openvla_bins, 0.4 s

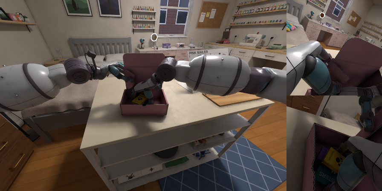R -4 44 576, 1 80 60, -88 -28 39, 90, tips 21 4 153, 29 114 154, 6 115 155. L -72 -107 545, 87 38 33, 1 65 -76, 24, tips 20 -25 153, 30 -71 155, 6 -70 155. Base. Head 4 34. Camera 1181, 0 -83 -56

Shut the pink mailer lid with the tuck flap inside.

128 128 128 128 128 128 160 128 128 128 128 128 128 128 128 128 128 129 128 128 128 128 0 131 98 118 127 150 117 129 141 122 128 128 128 128 128
